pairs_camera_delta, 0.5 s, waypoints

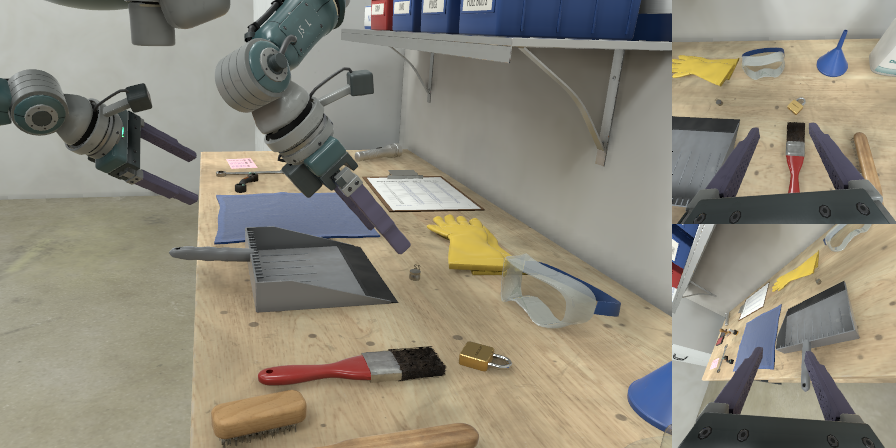R -213 -70 848, 55 30 78, 14 89 -44, 61. L 54 6 684, 59 66 46, 34 31 -89, 72. Camera 399, 3 -95 -32

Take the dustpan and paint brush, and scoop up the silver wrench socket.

R: position x=+8 y=-11 z=+28 rotation rx=+1.1 ry=+8.4 rz=+2.4 | L: position x=-2 y=+18 z=-17 rotation rx=+0.2 ry=+8.7 rz=+0.8
